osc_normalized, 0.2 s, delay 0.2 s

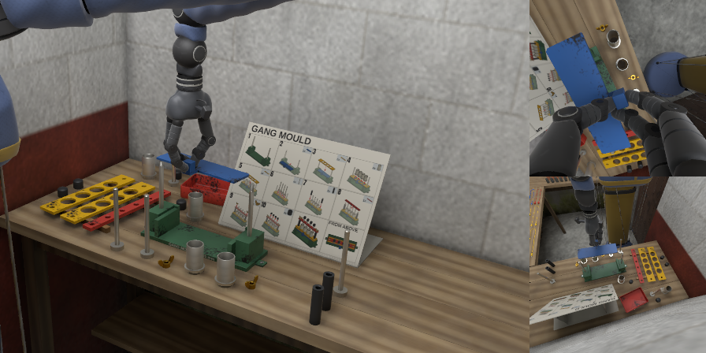R 557 -255 267, 0 -1 -100, -93 36 0, 0, tips 0 -13 175, 15 20 178, -15 -1 174. Base. Camera -564 -1238 860, 76 52 -39, 58 -81 6

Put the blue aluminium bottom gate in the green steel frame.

[-0.003, -0.001, -0.277, -0.001, -0.005, 0.005, 1.00, 0.000, 0.000, 0.000, 0.000, 0.000, 0.000, 0.000, 0.000, 0.000, 0.000, 0.000, 0.000]
